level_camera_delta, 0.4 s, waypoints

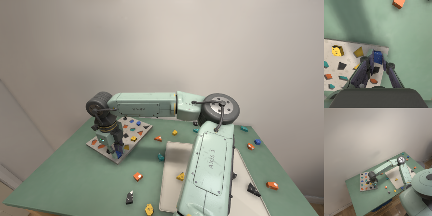R -198 446 335, 0 100 0, -36 0 -93, 20. Base. Camera 492, 0 54 84, 100 0 0

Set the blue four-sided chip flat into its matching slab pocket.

R500507501500500501494 B500500500
